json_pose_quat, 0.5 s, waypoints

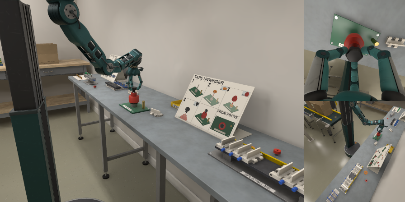R 460 345 149, 0 -1 -100, 10 -100 1, 39, tips 0 -29 152, 24 14 153, -23 13 152. Base. Camera 160 -1123 517, 27 92 -30, 96 -28 0
{"arm": {"position": [0.460, 0.345, 0.149], "rotation": [0.004, 0.999, 0.048, 0.001], "gripper": 0.039, "thumb": [0.000, -0.029, 0.152], "index": [0.024, 0.014, 0.153], "middle": [-0.023, 0.013, 0.152]}, "base": [0.000, 0.000, 0.000]}

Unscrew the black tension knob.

{"arm": {"position": [0.460, 0.346, 0.152], "rotation": [0.003, 0.841, 0.541, 0.000], "gripper": 0.024, "thumb": [0.000, -0.013, 0.146], "index": [0.006, 0.003, 0.144], "middle": [-0.006, 0.004, 0.145]}}
